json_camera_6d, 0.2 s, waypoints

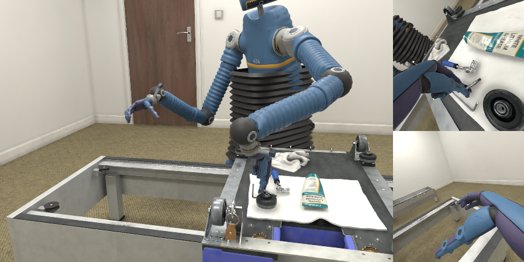R -258 -67 1622, 23 68 -70, -95 1 -30, 116, tips 15 -27 139, 23 111 142, 6 111 142, -11 112 137. L 223 191 1129, 3 98 21, -61 19 -77, 0, tips 16 -31 144, 15 -54 143, 6 -35 78, -9 -32 66. Camera 517, -2 -96 -27
{"right": {"position": [-0.258, -0.067, 1.622], "rotation": [0.191, -0.738, -0.648, -0.955, 0.014, -0.297], "gripper": 0.116, "thumb": [0.015, -0.027, 0.139], "index": [0.023, 0.111, 0.142], "middle": [0.006, 0.111, 0.142], "ring": [-0.011, 0.112, 0.137]}, "left": {"position": [0.223, 0.191, 1.129], "rotation": [0.796, 0.104, -0.597, -0.605, 0.187, -0.774], "gripper": 0.000, "thumb": [0.016, -0.031, 0.144], "index": [0.015, -0.054, 0.143], "middle": [0.006, -0.035, 0.078], "ring": [-0.009, -0.032, 0.066]}}

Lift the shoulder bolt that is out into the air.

{"right": {"position": [-0.258, -0.067, 1.622], "rotation": [0.190, -0.737, -0.649, -0.955, 0.014, -0.296], "gripper": 0.116, "thumb": [0.015, -0.027, 0.139], "index": [0.023, 0.111, 0.142], "middle": [0.006, 0.111, 0.142], "ring": [-0.011, 0.111, 0.137]}, "left": {"position": [0.220, 0.191, 1.129], "rotation": [0.826, 0.093, -0.556, -0.563, 0.196, -0.803], "gripper": 0.000, "thumb": [0.014, -0.035, 0.144], "index": [0.015, -0.052, 0.142], "middle": [0.006, -0.034, 0.075], "ring": [-0.009, -0.033, 0.066]}}
